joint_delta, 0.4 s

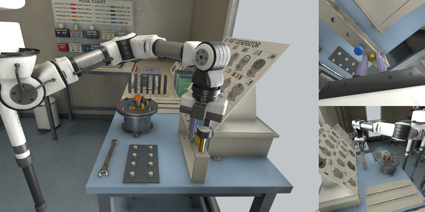R joints -27 107 87 96 72 91 64, 719 -196 958, 0 1 -100, 73 -68 -1, 24. Torso joints 575. Camera 485 -579 1237, 26 88 -40, 96 -26 5

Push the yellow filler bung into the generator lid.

R500500500500500500500476
